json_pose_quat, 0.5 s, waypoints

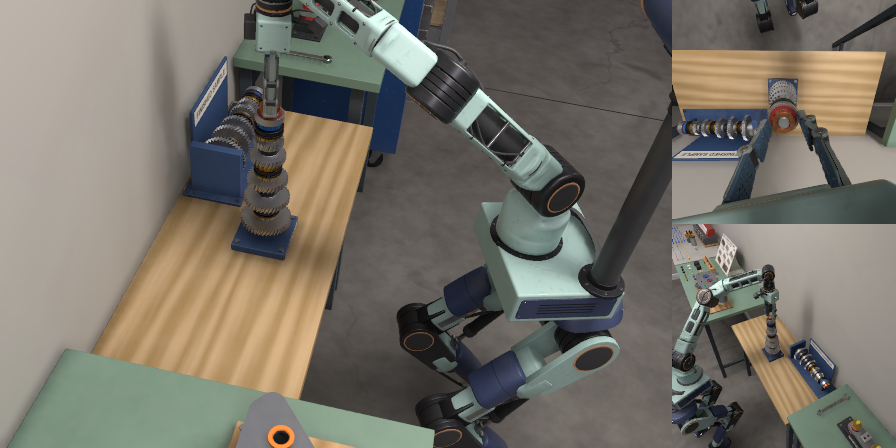R 558 -152 366, 1 1 -100, 4 100 1, 48. Base. Camera 639 1014 1136, -15 -72 -68, -99 12 9
{"arm": {"position": [0.558, -0.152, 0.366], "rotation": [0.004, 0.020, 1.000, 0.005], "gripper": 0.048}, "base": [0.000, 0.000, 0.000]}

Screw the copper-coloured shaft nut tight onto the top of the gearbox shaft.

{"arm": {"position": [0.558, -0.153, 0.365], "rotation": [0.002, -0.478, 0.879, 0.004]}}
